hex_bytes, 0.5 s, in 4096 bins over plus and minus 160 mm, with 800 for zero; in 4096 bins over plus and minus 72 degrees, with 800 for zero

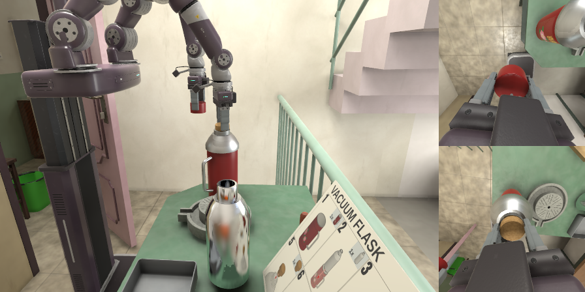R 7 250 938, 0 100 1, 22 0 -98, 50. L -93 216 1131, -1 100 0, -28 -1 -96, 64. Base. Camera 539, -1 33 94, 100 2 0

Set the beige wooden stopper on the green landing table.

7FE7FF69C8017FD80192B8008008008008008006CD800800800
